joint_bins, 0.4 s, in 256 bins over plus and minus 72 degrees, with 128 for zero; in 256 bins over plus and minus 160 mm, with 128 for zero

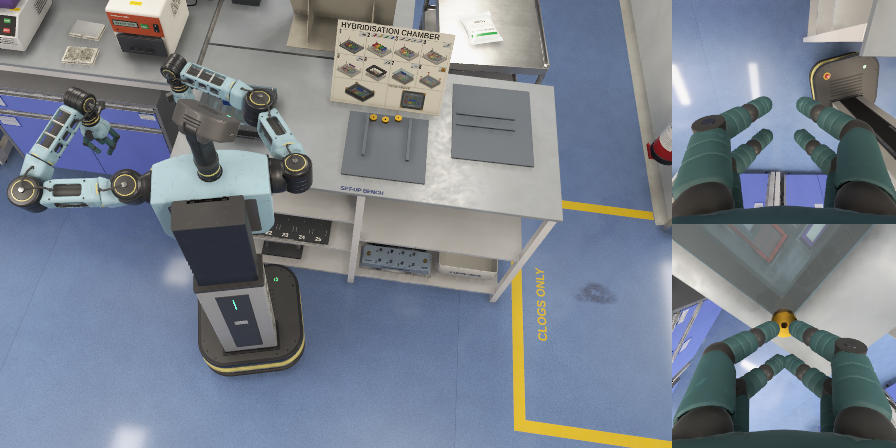R joints 88 -14 -79 49 -99 97 38, 495 115 107, 0 0 -100, -91 -42 0, 7, tips 18 -11 130, 19 12 131, -19 6 129, -19 -5 129. L joints 115 95 -97 128 -81 105 -71, 337 371 160, 0 0 -100, -26 -97 0, 21, tips 19 19 131, 19 -19 131, -19 -19 131, -19 18 131. Torso joints 662. Base. Camera -847 -199 1660, 48 -8 -88, -12 -99 3

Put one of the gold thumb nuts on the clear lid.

127 128 127 128 127 127 128 0 128 128 128 128 128 128 128 128 128 128 128 128 128 128 128 128 128 128 128 49 128 128 128 128 128 128 128 128 128 128 128 128 128 128 128 128
